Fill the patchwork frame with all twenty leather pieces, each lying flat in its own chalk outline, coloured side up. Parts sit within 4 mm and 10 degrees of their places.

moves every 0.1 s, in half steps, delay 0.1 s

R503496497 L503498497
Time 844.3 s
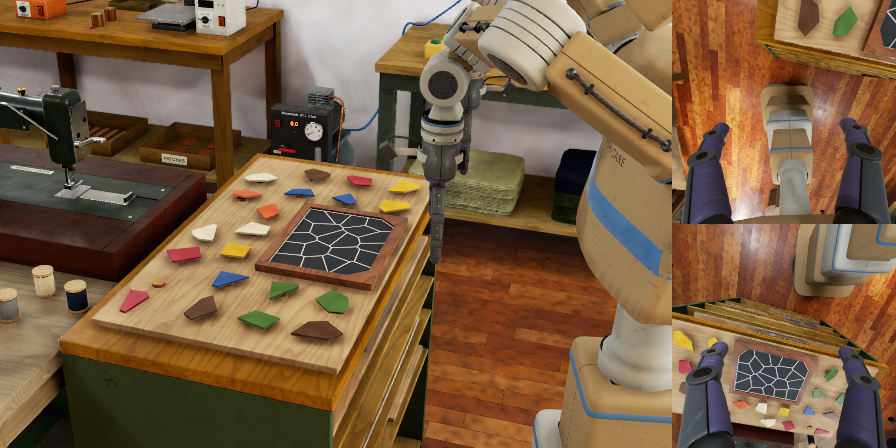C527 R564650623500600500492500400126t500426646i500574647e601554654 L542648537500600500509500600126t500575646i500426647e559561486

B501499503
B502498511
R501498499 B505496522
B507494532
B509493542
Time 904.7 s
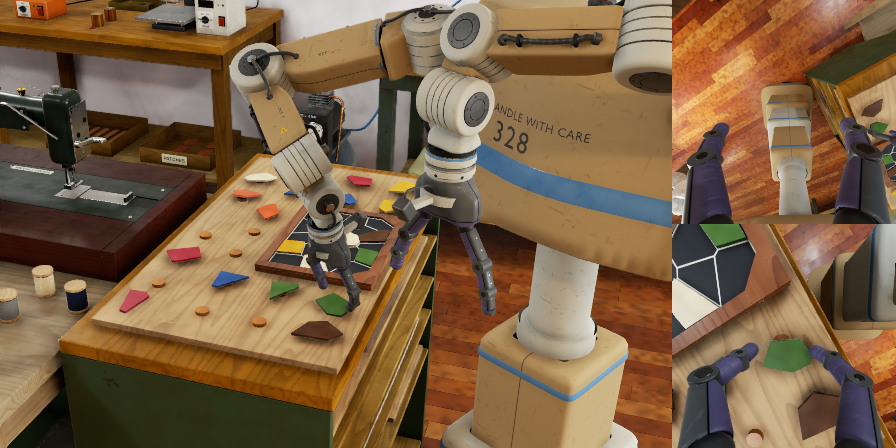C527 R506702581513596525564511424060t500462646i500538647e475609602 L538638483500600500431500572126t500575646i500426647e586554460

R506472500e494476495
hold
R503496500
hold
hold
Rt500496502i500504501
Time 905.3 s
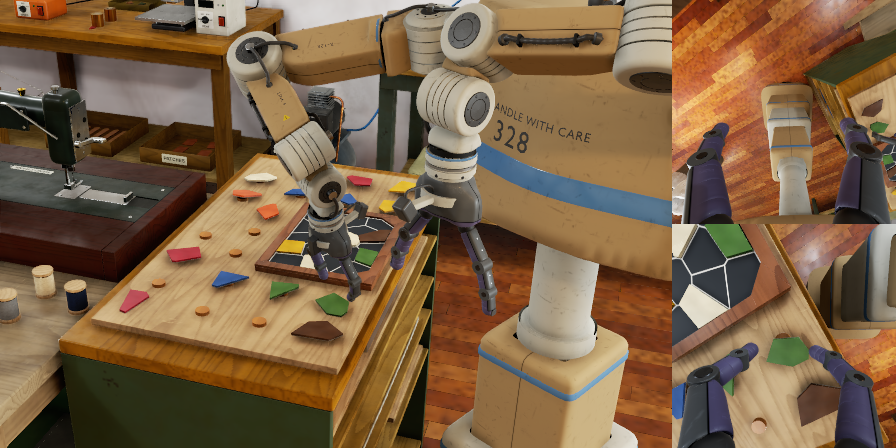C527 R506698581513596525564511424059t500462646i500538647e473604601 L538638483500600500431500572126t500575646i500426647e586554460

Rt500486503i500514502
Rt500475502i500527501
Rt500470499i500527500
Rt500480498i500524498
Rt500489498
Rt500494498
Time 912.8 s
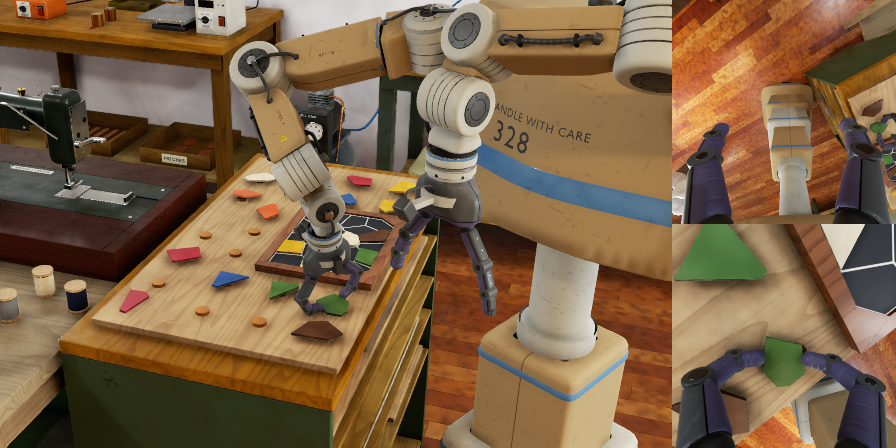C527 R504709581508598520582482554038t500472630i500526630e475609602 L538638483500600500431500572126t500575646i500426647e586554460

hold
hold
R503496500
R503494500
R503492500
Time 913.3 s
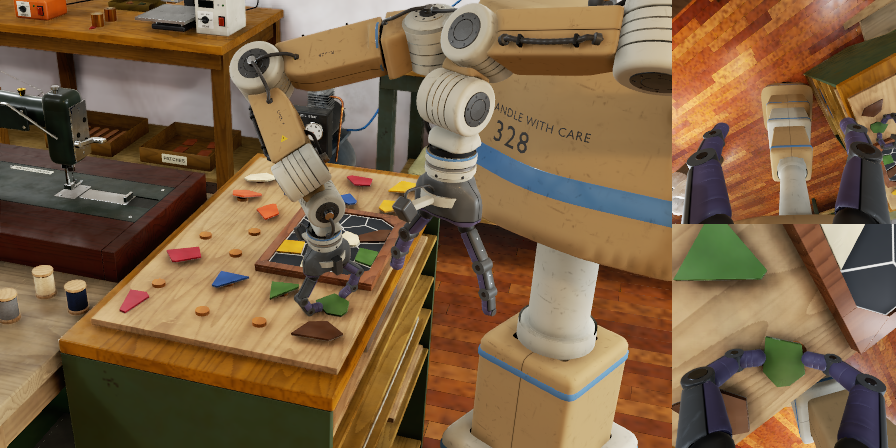C527 R504709581508598520582482554037t500473630i500526630e475609602 L538638483500600500431500572126t500575646i500426647e586554460

R503490500
R503486500492500503500
R504484501482500508500i500499500
R504480504476500511500
R504476507476500511500
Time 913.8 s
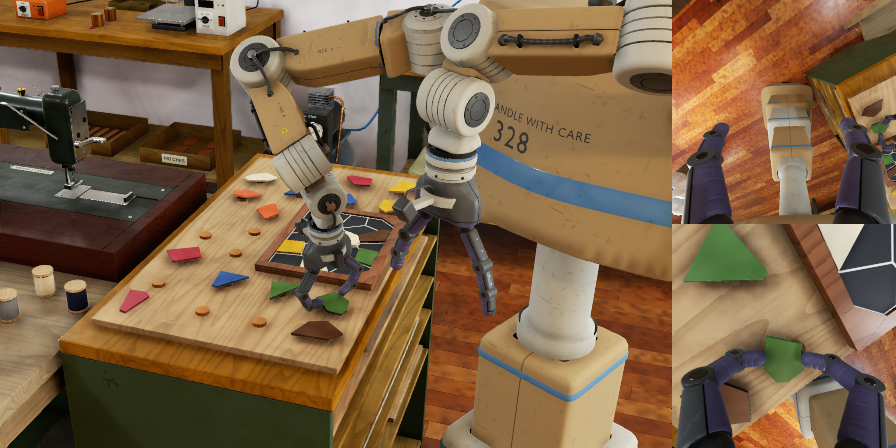C527 R504706581505599512582489556036t500473630i500525630e476606610 L538638483500600500431500572126t500575646i500426647e587554460

R498472520483494506500
R491470538492484503500
R484478564497472500500
R479490584500466500500
R475496600500460500500
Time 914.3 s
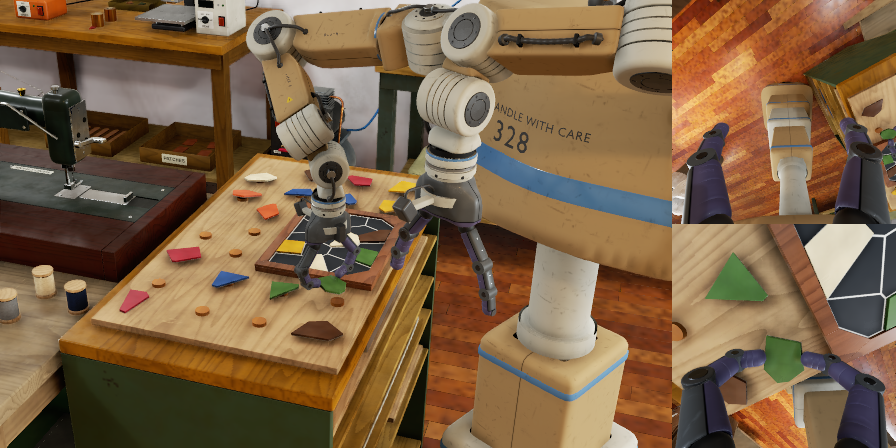C527 R501701589501600502576498565036t500473630i500525630e481600628 L538638483500600500431500572126t500575646i500426647e587554460

R474496607497456500500
R472496608497454500500
R472496608499454501500e579466565 Le499502501
R472498608500454500500e571472550
R472498606499454501500e559476536
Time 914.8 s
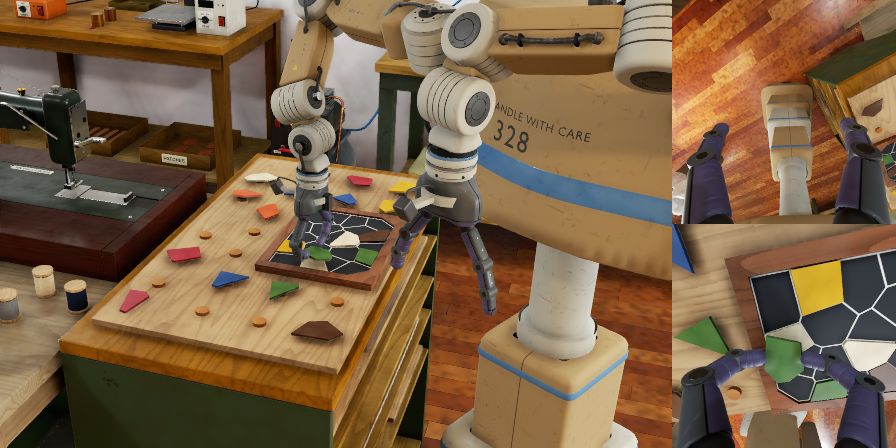C527 R494700616501600501546499589036t500473630i500525630e502589652 L538637483500600500431500572126t500575646i500426647e587555460

R475500597499460501500e536482520
R479504581501466501500e519490509
R486506556501476501500
R494508533501486501500
R498502514500492500500
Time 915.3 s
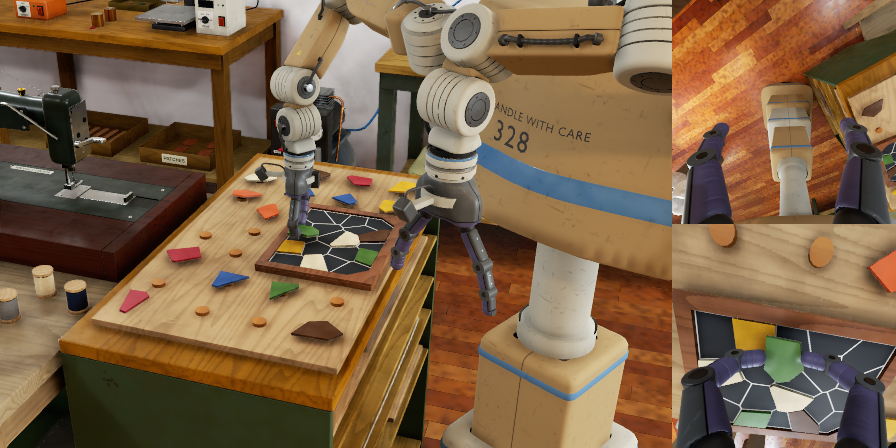C527 R487702639500600500515500599036t500473630i500525630e511585658 L538638483500600500431500572126t500575646i500426647e587555460

hold
hold
hold
R503498500
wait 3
R503504500
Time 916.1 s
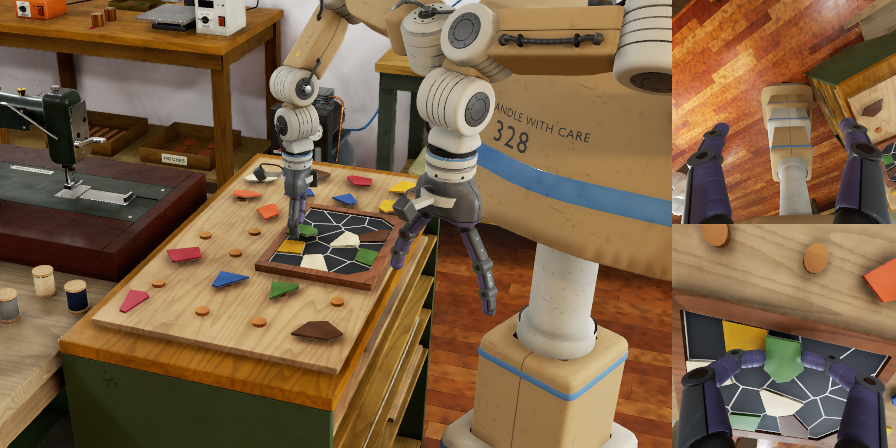C527 R486703641500600500511500599036t500473630i500525630e511585658 L538638483500600500431500572126t500575646i500426647e587555460

R503510500
R503510500
R503508500
R503504500
hold
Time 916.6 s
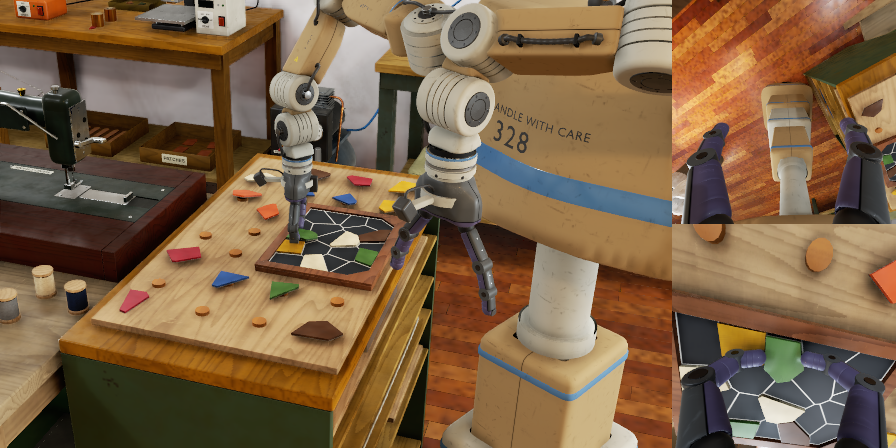C527 R486706641501600500511500599036t500473630i500525630e509587657 L538638483500600500431500572126t500575646i500426647e587555460

hold
R501496501500502500500
hold
hold
R503496500
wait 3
Ri500501500
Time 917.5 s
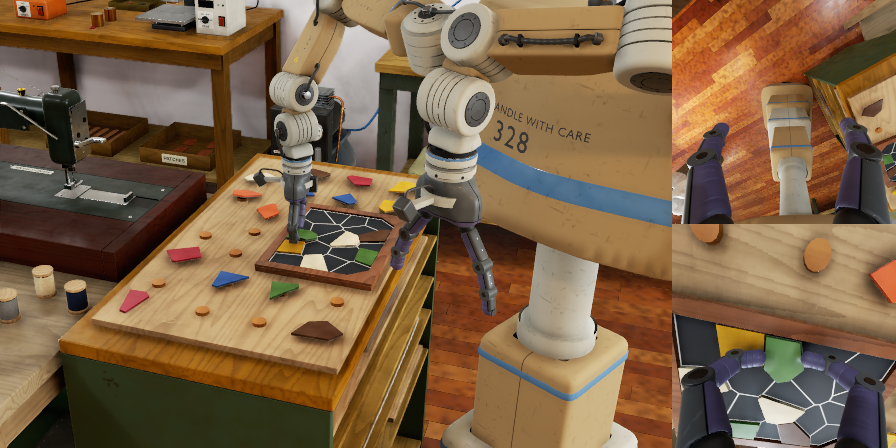C527 R486706641501600500512500599036t500473630i500525630e509587656 L538638483500600500431500572126t500575646i500426647e587555460

Rt500498500i500503500
Rt500497500i500504500
hold
hold
hold
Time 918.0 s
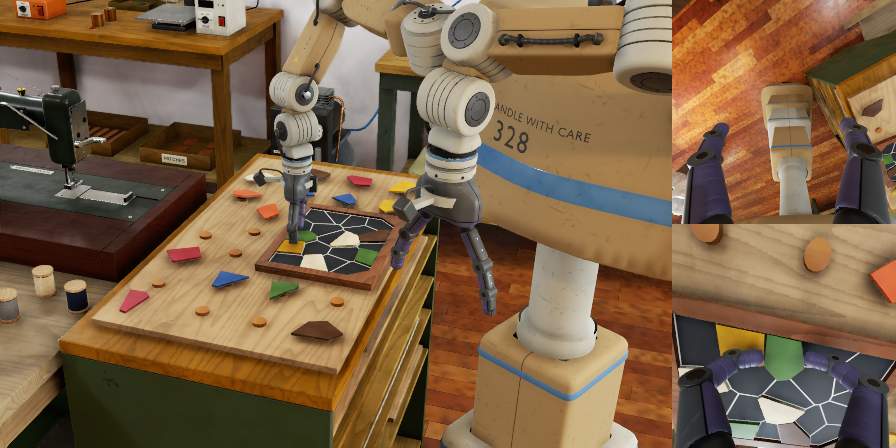C527 R486706641501600500512500599043t500470630i500529630e509587656 L538638483500600500431500572126t500575646i500426647e587555460

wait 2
R503496500
hold
R503492500
R503486500
R503462500
R503444500
R504458501
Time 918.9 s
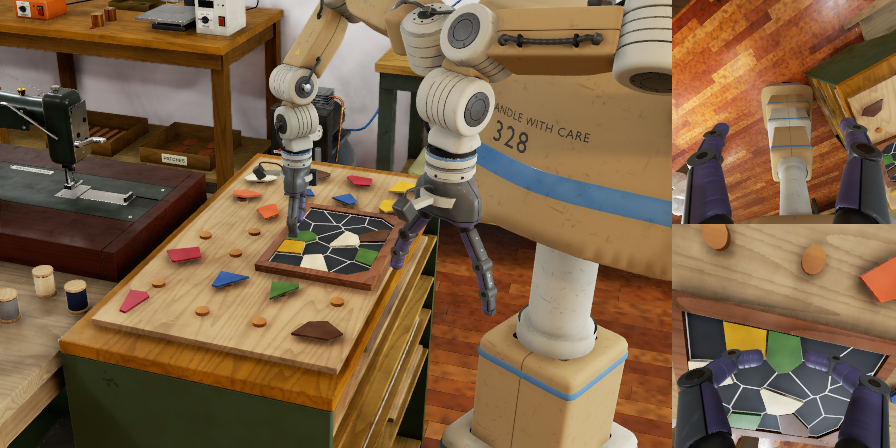C527 R486700641500600500512500599043t500470630i500529630e511585658 L538638483500600500431500572126t500575646i500426647e587555460

R503482500
hold
hold
hold
hold
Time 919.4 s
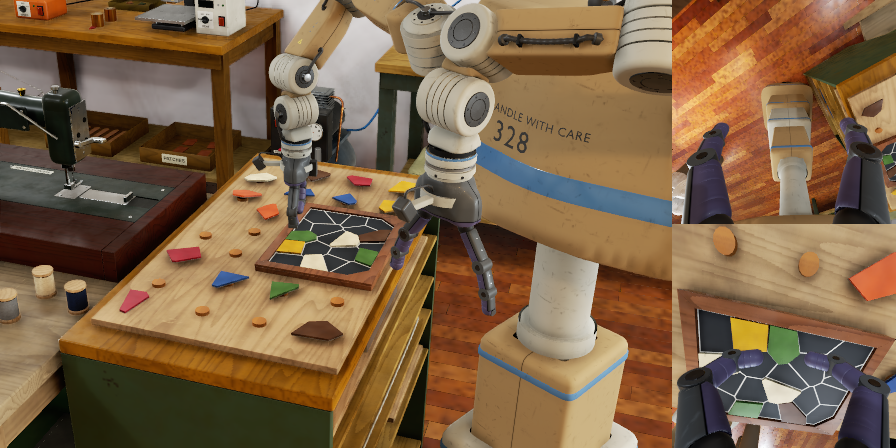C527 R486697642501600500512500599043t500470630i500529630e514582659 L538638483500600500431500572126t500575646i500426647e587555460

Rt500498502i500502502
Rt500490510i500511510
Rt500476516i500527516
Rt500462514i500534515
Rt500470507i500529507
Rt500482501
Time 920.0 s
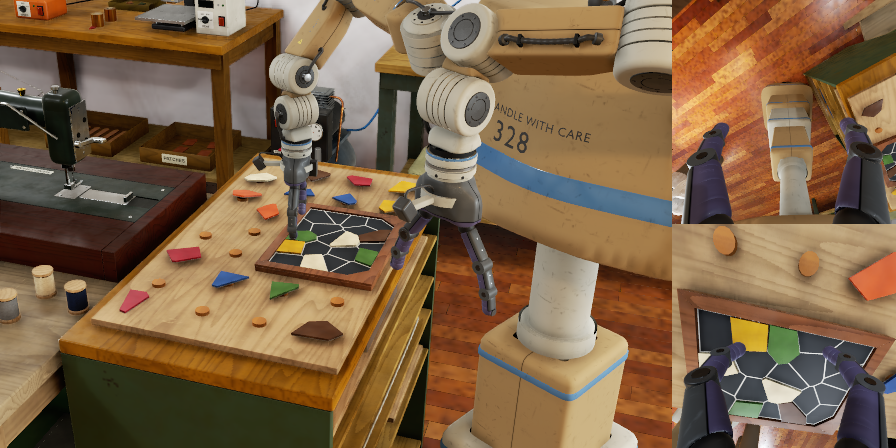C527 R486697642501600500512500599104t500439647i500560647e514582659 L538638483500600500431500572126t500575646i500426647e587555460

Rt500491499i500510499
Rt500495499
hold
R500496494500502503500t500512500i500488500
R492494485499504501500i500488500
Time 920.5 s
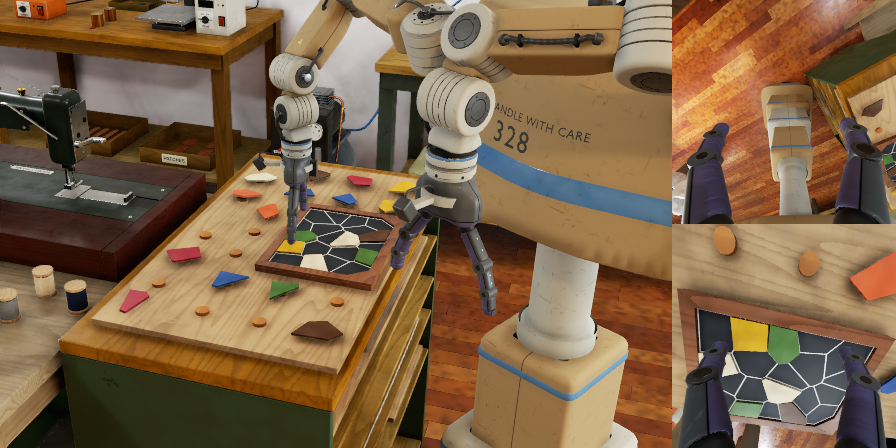C527 R486697642500600500512500599126t500426646i500574647e514582659 L538638483500600500431500572126t500575646i500426647e587555460

R482494472500508500500t500511499i500489499e486516495
R470494461500510500500t500507499i500490499e473522488
R463496452500512500500t500506500i500489500
R460496446500514500500t500505500i500488500
R460498446501516501500t500506500i500488500
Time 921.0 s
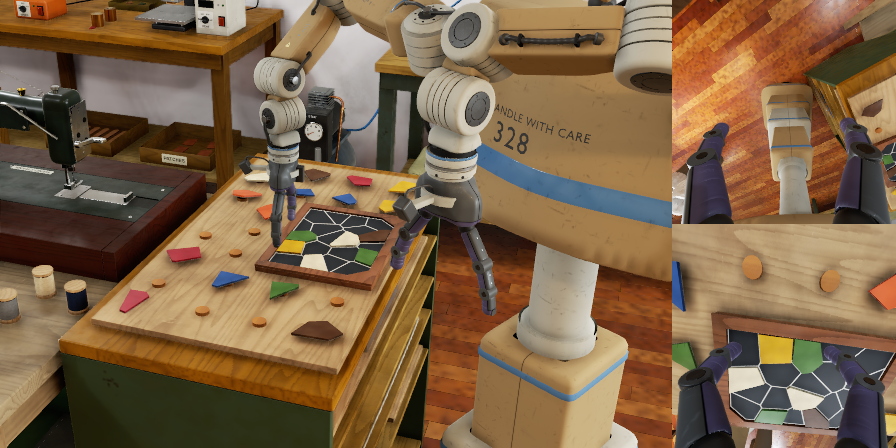C527 R477696630500600500522500598093t500443646i500552647e506587655 L538638483500600500431500572126t500575646i500426647e587555460

R460496446501516501500t500507500i500488500
R460496446500514500500t500507500i500489500
R460496446499514501500t500508500i500495500
R460496446499514501500t500508500i500496500
R460496446500514500500t500508500
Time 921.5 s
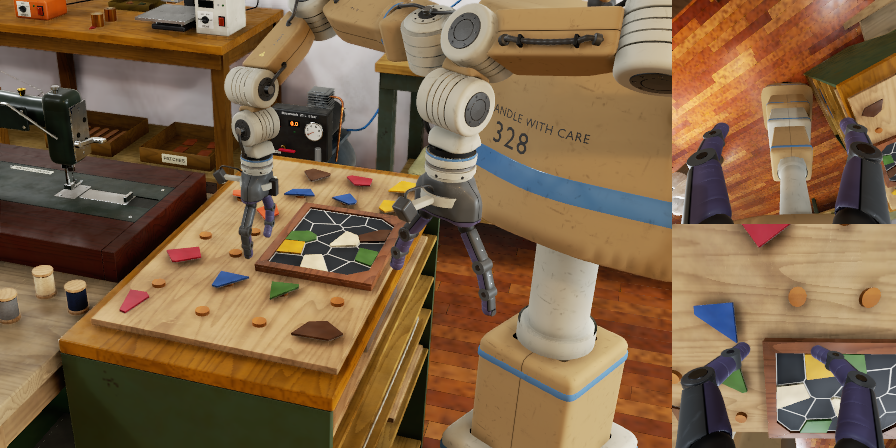C527 R467696618500600500534500594070t500453646i500540647e497590649 L538638483500600500431500572126t500575646i500426647e587555460

R460498446500514500500t500497500i500497500
R459504445501516501500t500502499i500492499
R462508450501514501500t500501500i500498500
R467508456499512501500t500507499i500494499
R475508465499510501500t500501500i500502500e473508461
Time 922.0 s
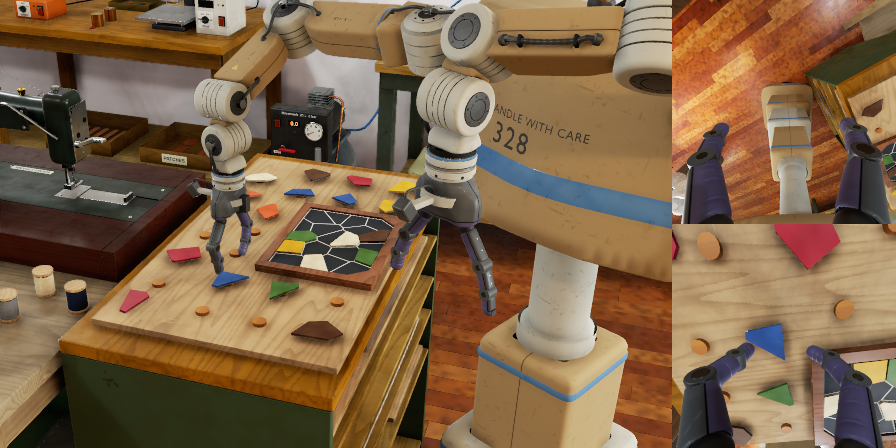C527 R455698602500600500547500588059t500459646i500534646e485597635 L538638483500600500431500572126t500575646i500426647e587555460

R485508478t500503500i500504500
R493504488
hold
hold
hold
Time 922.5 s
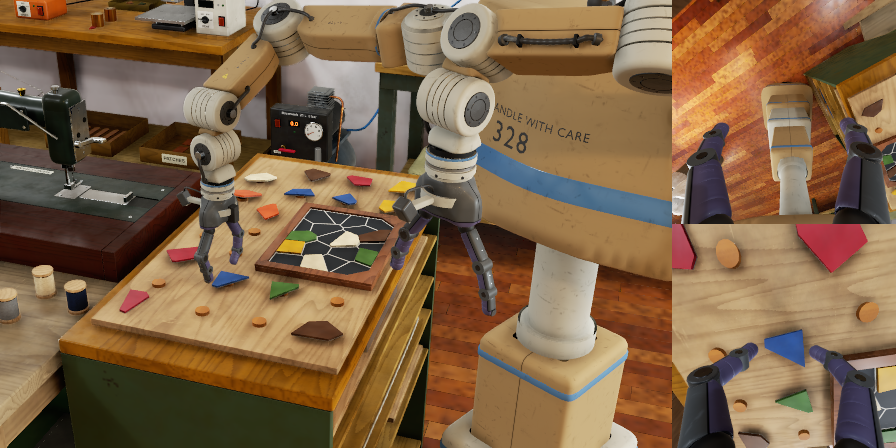C527 R452700599500600500549500587060t500461646i500538646e483597631 L538638483500600500431500572126t500575646i500426647e587555460

hold
hold
R506510500500502500500
R506524500
R504526498
R504520498
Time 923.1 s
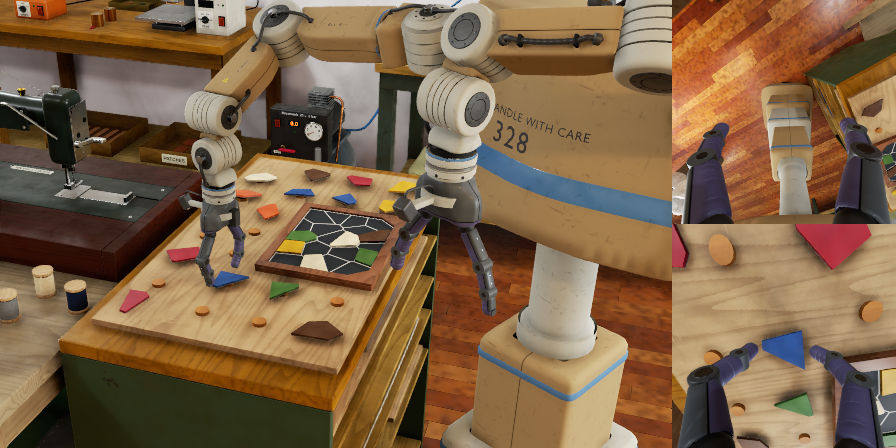C527 R453703599500600500550500587060t500461646i500538646e482598630 L538638483500600500431500572126t500575646i500426647e587555460

hold
R504500501
hold
hold
Rt500505500i500495500
hold
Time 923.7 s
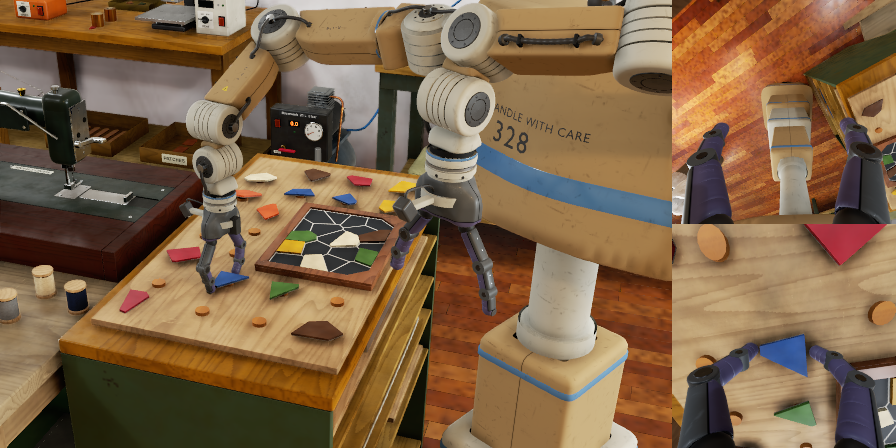C527 R453706599500600500550500587060t500461646i500538646e482599629 L538637483500600500431500572126t500575646i500426647e587555460

Rt500505500
Rt500505500i500495500
Ri500495500
Rt500501500i500499500
hold
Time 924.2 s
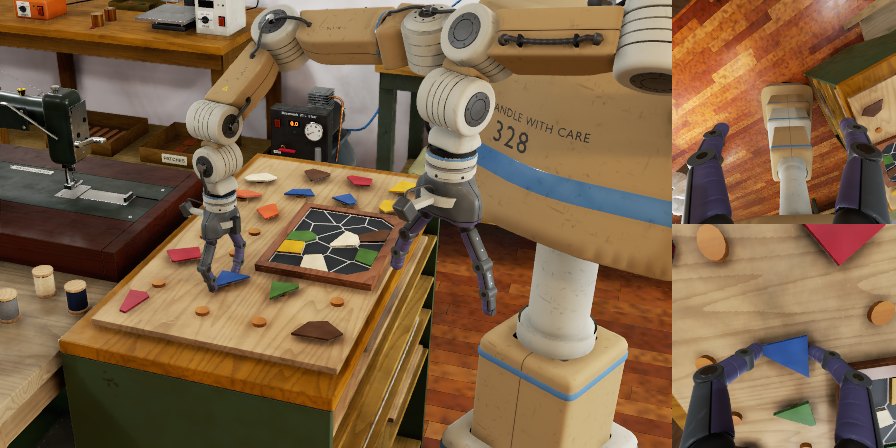C527 R453706599500600500550500587052t500467646i500535646e482599629 L538638483500600500431500572126t500575646i500426647e587555460

hold
R503494500i500498500
R503490500
R503488500i500497500
R503486500
R503484500
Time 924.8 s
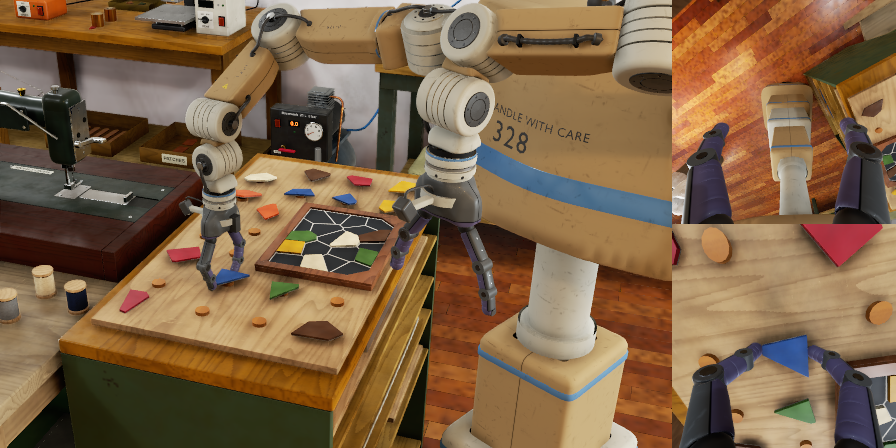C527 R453705599500600500550500587051t500467646i500535646e482599629 L538638483500600500431500572126t500575646i500426647e587555460

R506482500500502500500i500498500
R517476505500516500500
R536470512500536500500
R560468521500560500500
R577472529500580500500
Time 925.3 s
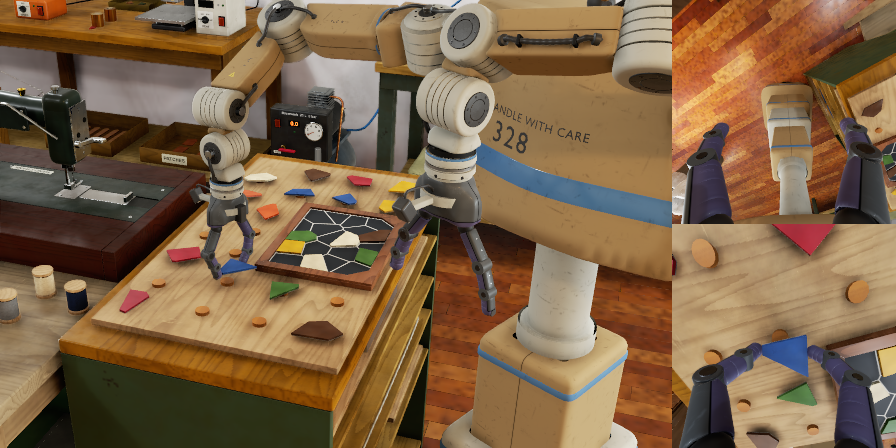C527 R460698601499600500571501571051t500467646i500535647e486595637 L538638483500600500431500572126t500575646i500426647e587555460

R587484533500592500500
R590492532499598499500
R593496532499600499500
R593498532499600499500
R593498532499600499500e542484537
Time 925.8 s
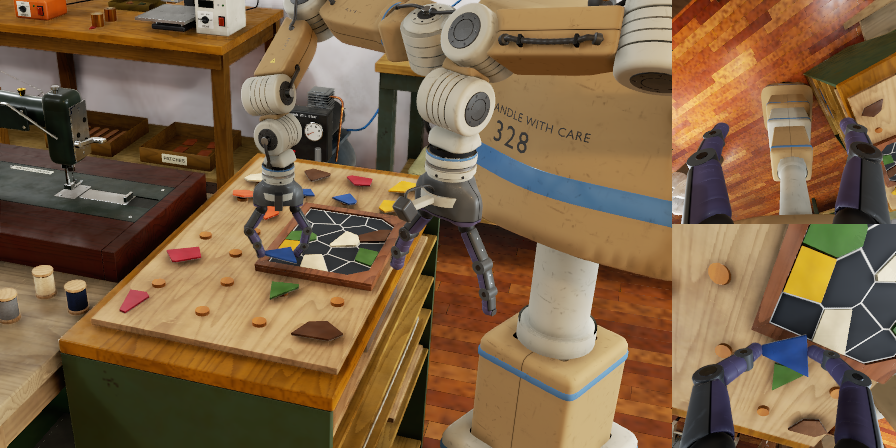C527 R483696610499600500599501489051t500467646i500535647e498590649 L538638483500600500431500572126t500575646i500426647e587555460

R592498534499598499500e544488535
R584502530499590499500e538488527
R573506525499578499500e529490519
R549508518500552500500
R529508510500532500500
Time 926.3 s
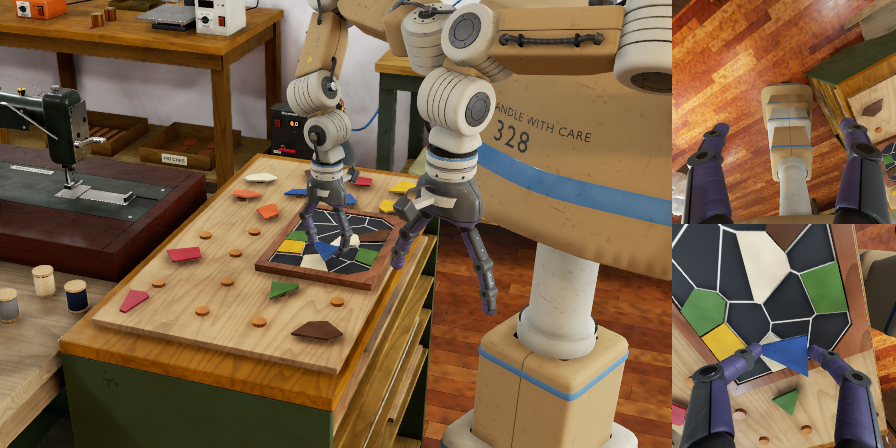C527 R503698618499600500566501425051t500467646i500535647e507587655 L538638483500600500431500572126t500575646i500426647e587555460

R514504505
hold
R504498501500500500500
R503496500
hold
hold
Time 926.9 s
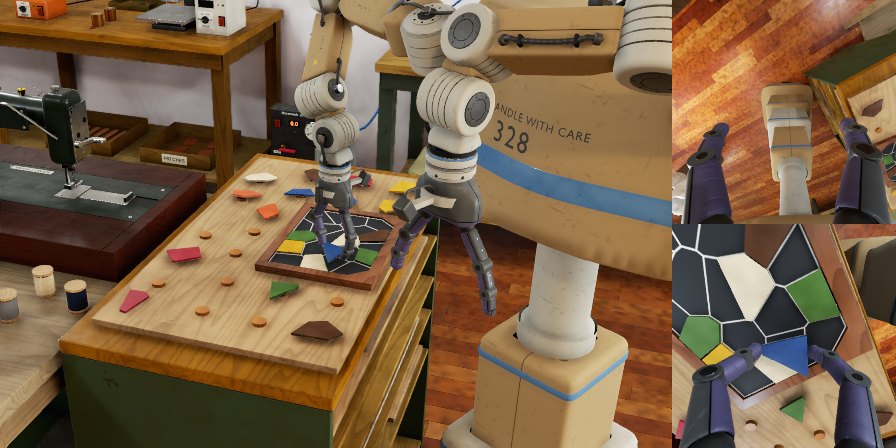C527 R504699618499600500561501421051t500467646i500535647e507587655 L538638483500600500431500572126t500575646i500426647e587555460

hold
R504508498
R504516498
R503516500
R503512503
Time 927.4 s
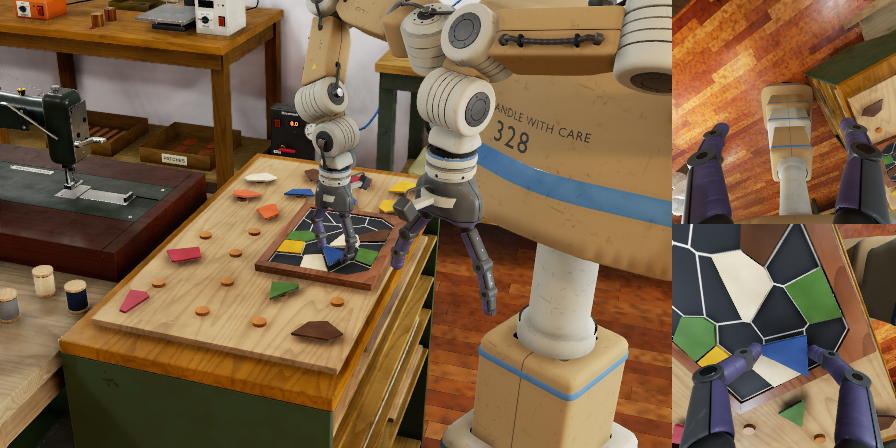C527 R504701618499600500561500421051t500467646i500535647e505588654 L538638483500600500431500572126t500575646i500426647e587555460

hold
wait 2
Ri500499500
Rt500501500i500499500
Rt500498500i500502500
Rt500497500i500503500
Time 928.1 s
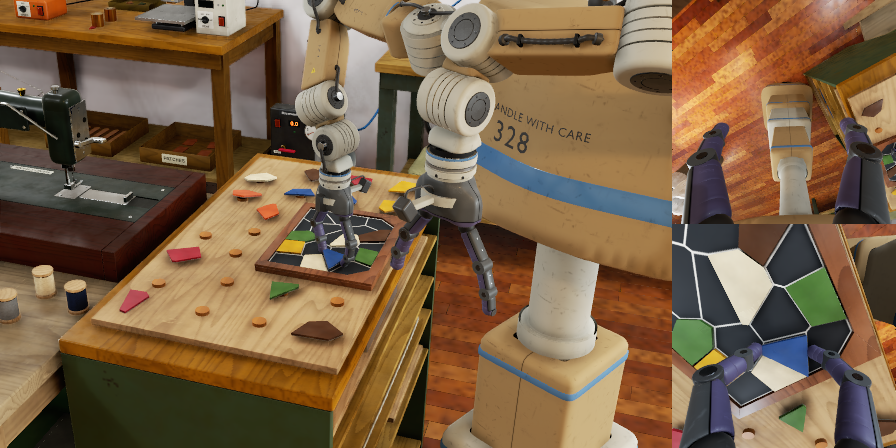C527 R504703618499600500561500421052t500466646i500535647e504588654 L538638483500600500431500572126t500575646i500426647e587555460

hold
Rt500497500i500501500
R501494499
R503488500
R502480489500506500500
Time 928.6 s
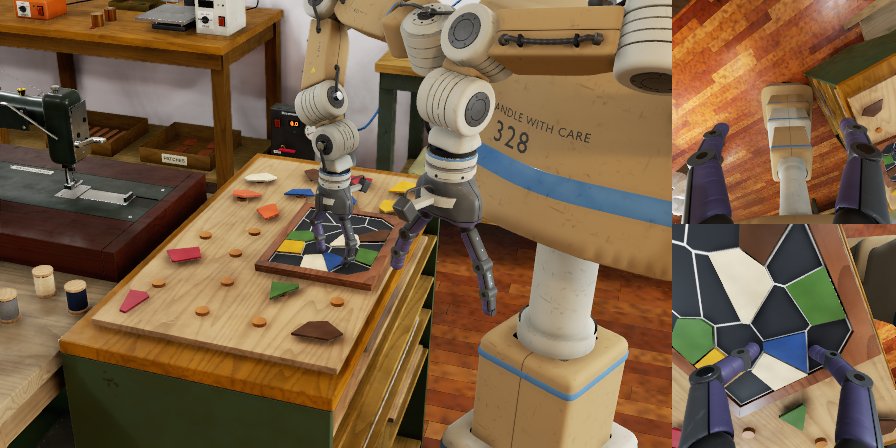C527 R504702618499600500561500421058t500463646i500537647e504588654 L538638483500600500431500572126t500575646i500426647e587555460

R499472469500512500500
R494472437500522500500
R490478406501534499500
R488486382501542499500
R485492373500546500500
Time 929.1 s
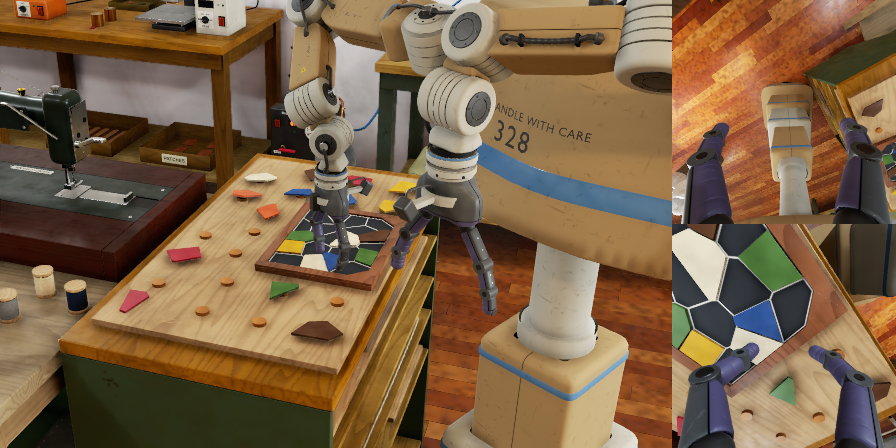C527 R502697602500600500545500410058t500463646i500537647e496592648 L538637483500600500431500572126t500575646i500426647e587555460

R489498369500550500500
R493504367500550500500
R494508371500548500500e447528355
R496508387500542500500
R499508414500532500500
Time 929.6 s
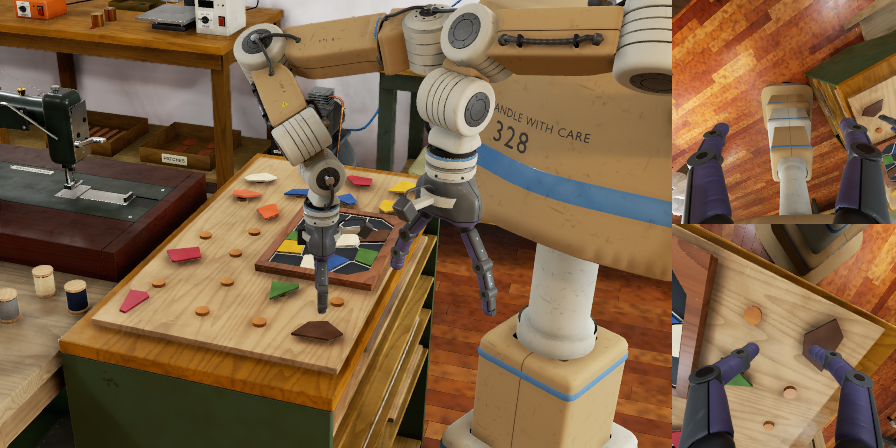C527 R499698568500600500503500400058t500463646i500537647e475604612 L538637483500600500431500572126t500575646i500426647e587555460

R503508448499520501500
R503506473499510501500
R503502491
hold
hold
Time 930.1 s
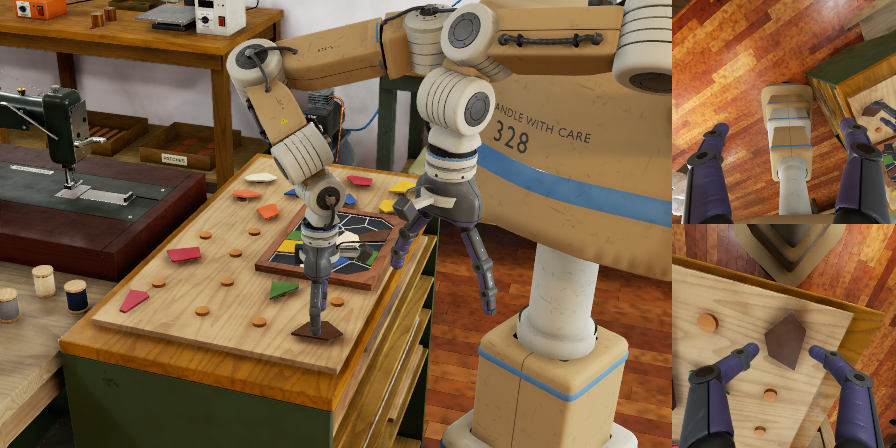C527 R498700558500600500490500400058t500463646i500537647e474607598 L538637483500600500431500572126t500575646i500426647e586554460

hold
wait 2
R506510500
R507524498
R506524500
R504518501
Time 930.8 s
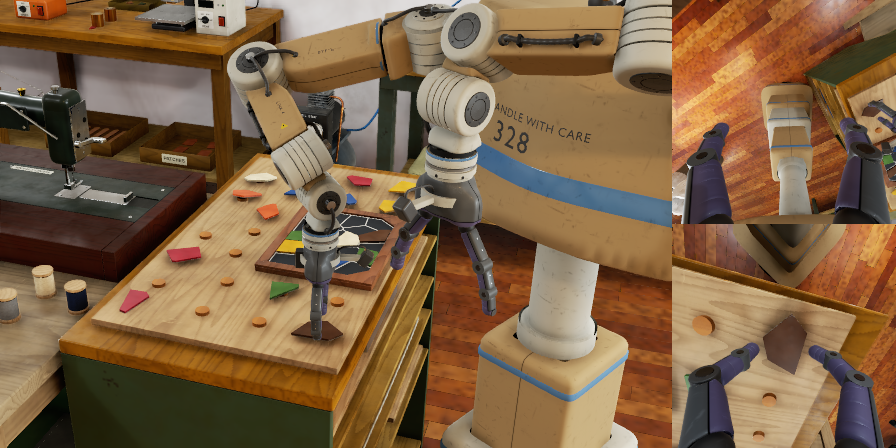C527 R499703558500600500490500400058t500463646i500537647e474608597 L538638483500600500431500572126t500575646i500426647e586554460

R504508501
hold
hold
Rt500505500i500495500
hold
R503498500t500505500i500495500
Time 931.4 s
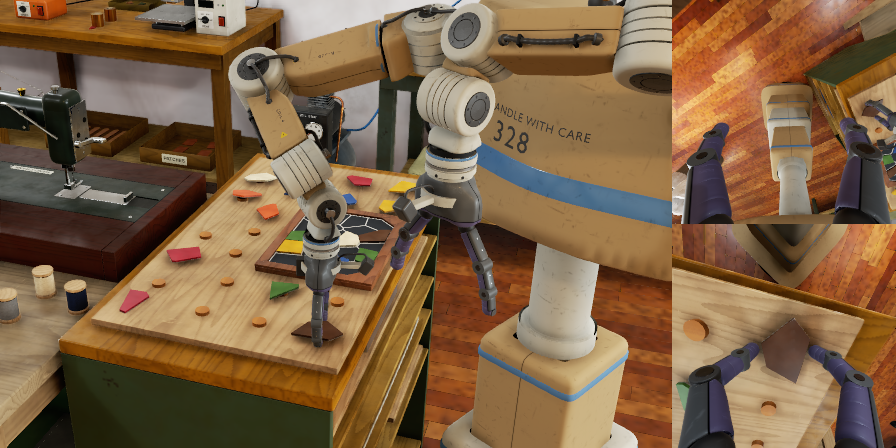C527 R499706558500600500490500400054t500465646i500535647e474610597 L538638483500600500431500572126t500575646i500426647e586554460

Rt500505500i500495500
Rt500501500i500499500
Ri500498500
hold
hold
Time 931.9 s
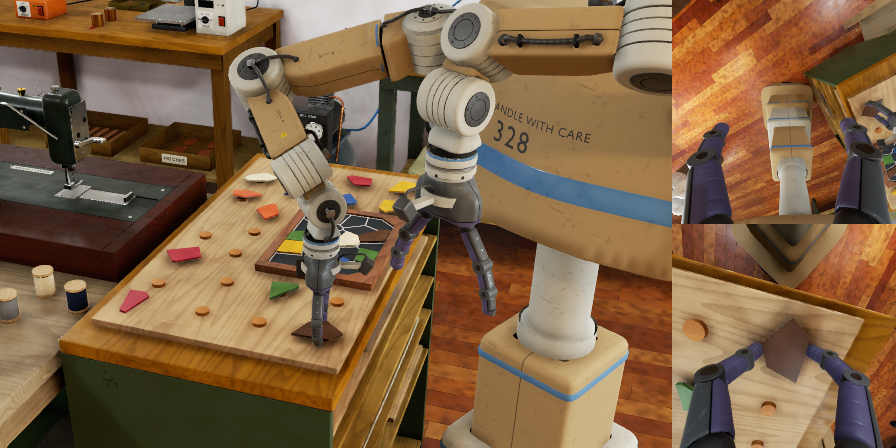C527 R499706558500600500490500400049t500467646i500533647e474610597 L538638483500600500431500572126t500575646i500426647e586554460

R503486500t500502500
R503476503500498500500
R502470518500488500500
R500468541500476500500t500501499
R497466571500458500500
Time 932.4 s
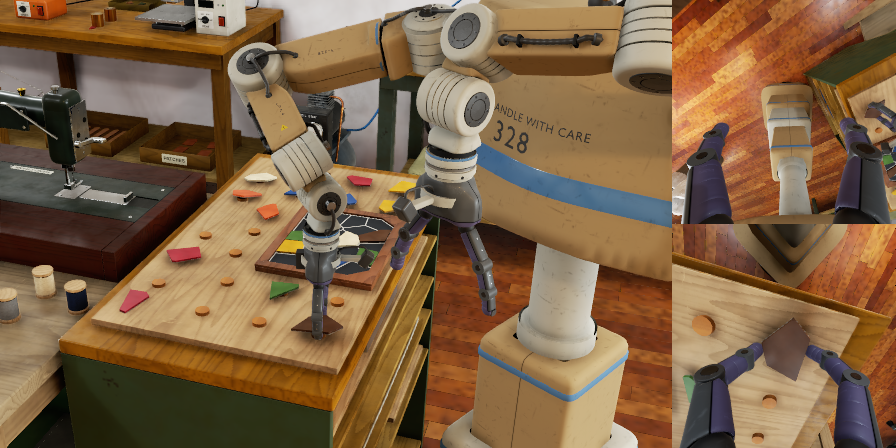C527 R499702560500600500494500400049t500468647i500533647e474608599 L538638483500600500431500572126t500575646i500426647e586554460

R493468595500442500500
R494480612501432499500
R494492618501430499500i500497499
R494496618500428500500
R495496622501426501500
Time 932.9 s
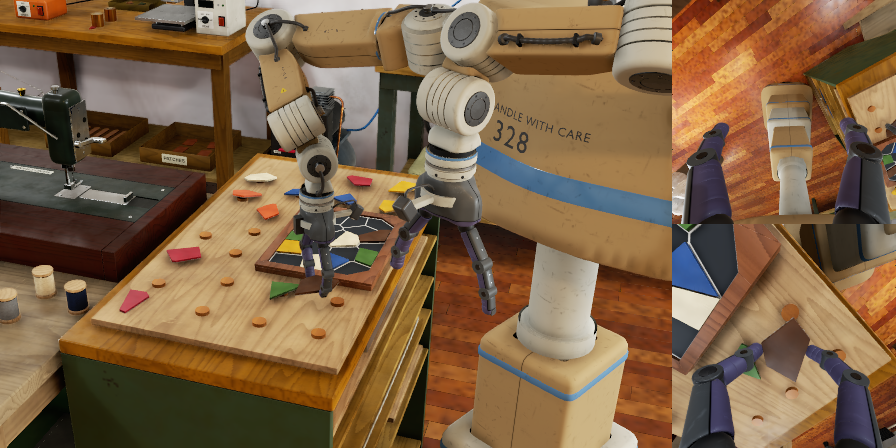C527 R497697585501600500544500410049t500468646i500533647e481600628 L538637483500600500431500572126t500575646i500426647e587554460

R497498620501428501500i500498500
R497498623500426500500i500499500e595452589
R497496623500424500500e600454575
R501496622499426501500
R501496624501426501500i500498500
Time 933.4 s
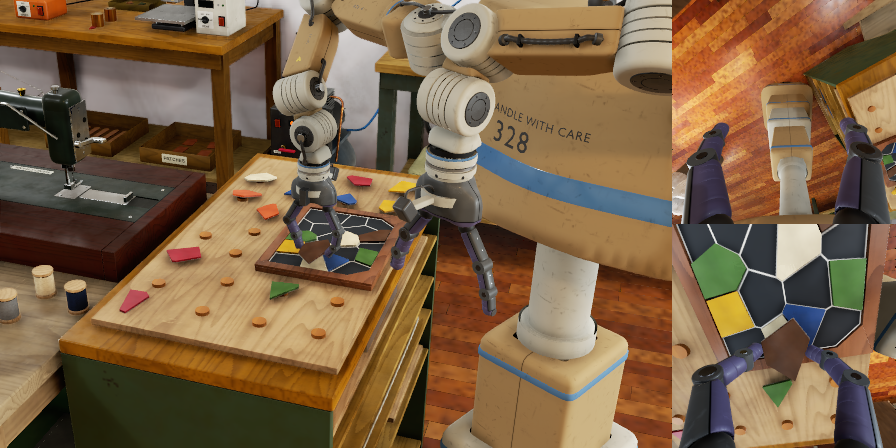C527 R495697617501600500590499456049t500467646i500533646e505587654 L538638483500600500431500572126t500575646i500426647e587555460

R503496626501426501500
R504498624500424500500
R507498621500426500500e534478510
R506500610501434501500
R506504590500444503500
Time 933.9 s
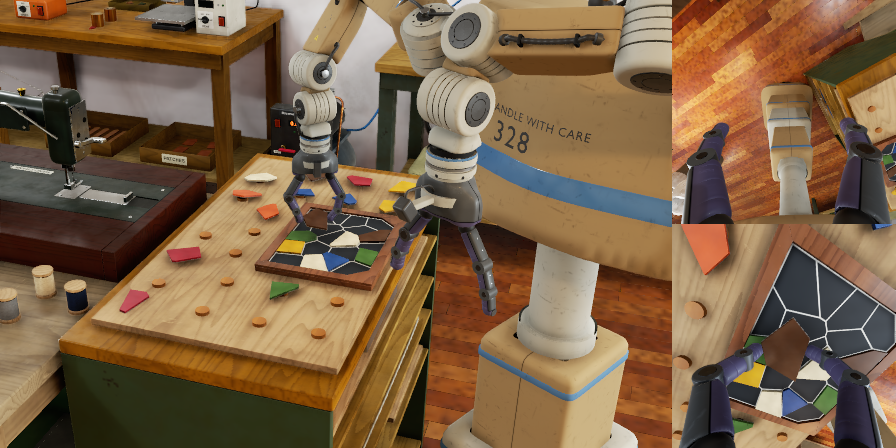C527 R495697650501600500598499522049t500467646i500533647e520578661 L538637483500600500431500572126t500575646i500426647e587555460

R506508563501460501500
R505508535500476500500
R503504514
R503498503
hold
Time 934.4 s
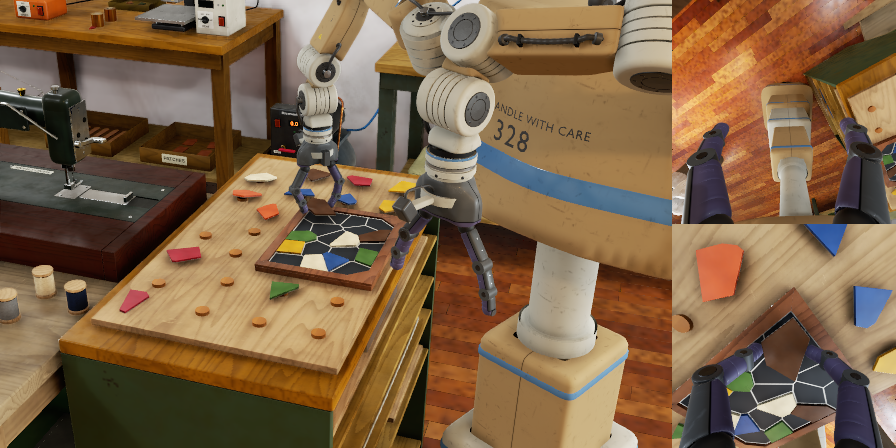C527 R496699665500600500586500551049t500467646i500533647e520578661 L538638483500600500431500572126t500575646i500426647e586555460

hold
hold
R500504500500498500500
R499510501
R499510501
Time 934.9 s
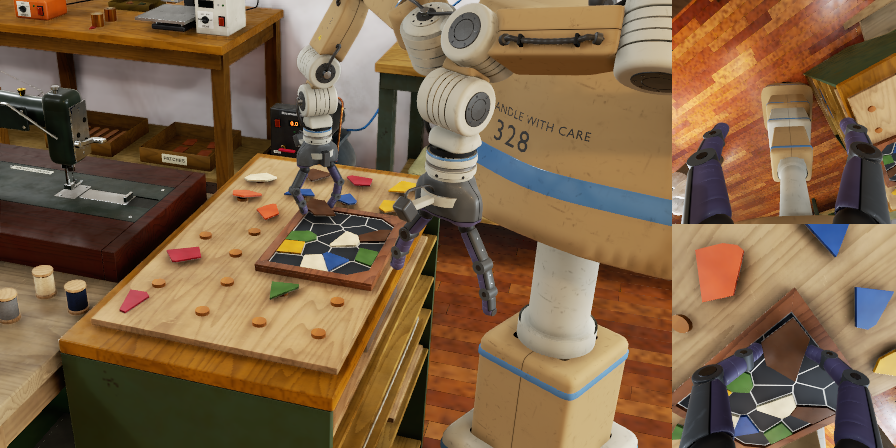C527 R495700665500600500586500552049t500467646i500533647e520578661 L538638483500600500431500572126t500575646i500426647e586555460

R501506499
R503502500
hold
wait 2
Rt500501500i500499500
Rt500501500i500499500
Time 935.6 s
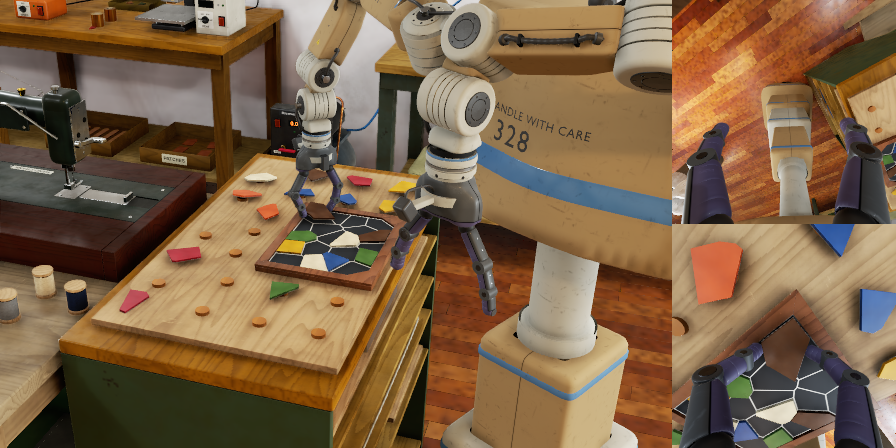C527 R495701665501600500586500552049t500467646i500533647e519580660 L538638483500600500431500572126t500575646i500426647e587555460

Rt500498500i500502500
Rt500497500i500503500
hold
hold
R503496500
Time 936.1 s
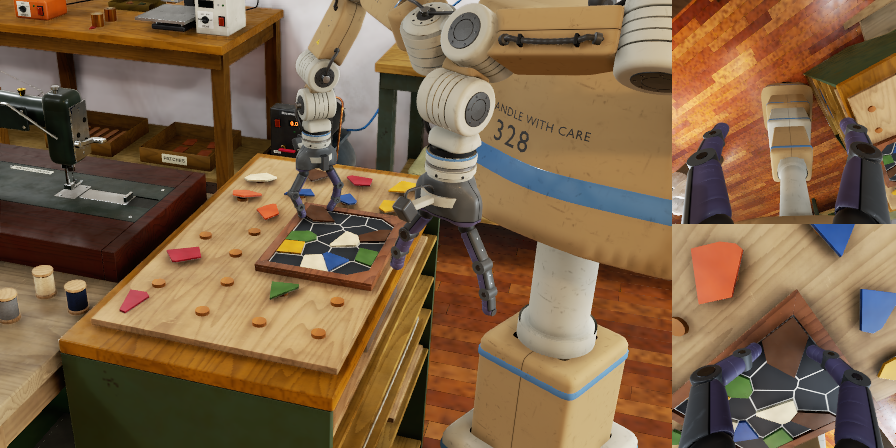C527 R495701665501600500586500552053t500465646i500535647e519580660 L538638483500600500431500572126t500575646i500426647e586555460

R503492500
R494484492500508500500
R477474481500522500500
R451474465500544500500
R422480446501566501500e470522491
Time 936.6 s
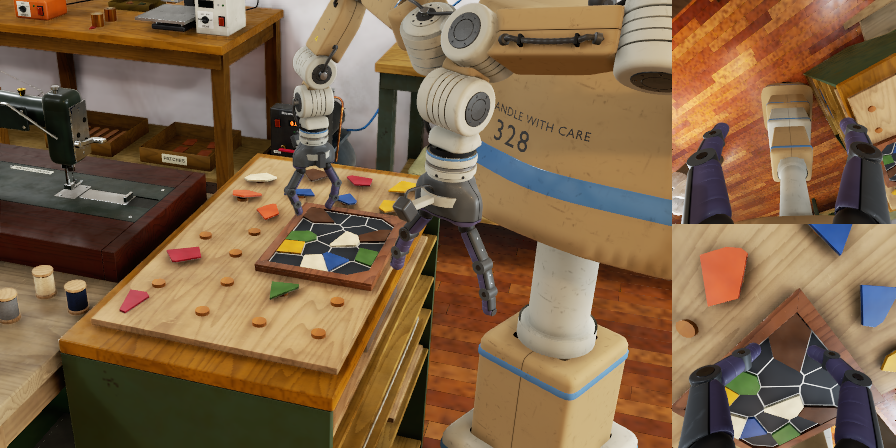C527 R493699664500600500589500545054t500465646i500535647e519578660 L538638483500600500431500572126t500575646i500426647e586555460

R402488432501582501500e454538485
R394494428500588500500
R393496427500592500500
R393496427500592500500
R394500426501592501500
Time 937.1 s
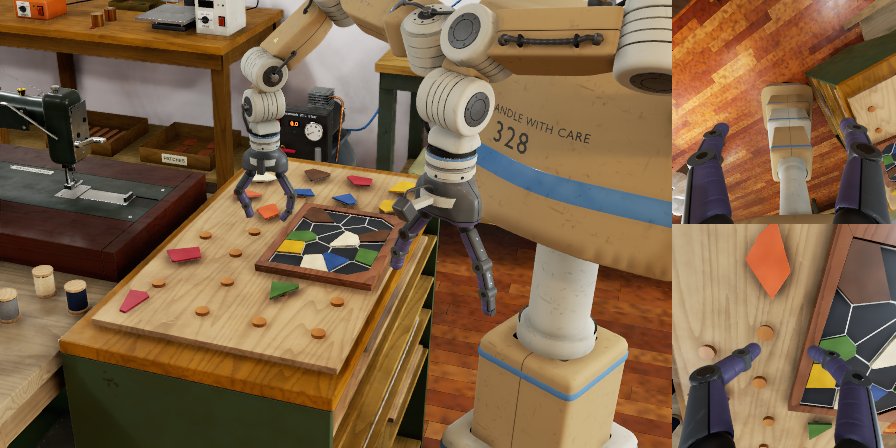C527 R467696646500600500596500474054t500464646i500535647e505587654 L538638483500600500431500572126t500575646i500426647e587555460

R393504424501594501500
R399506430501588501500
R412508439501578501500
R432508453500560503500
R458508472500538503500
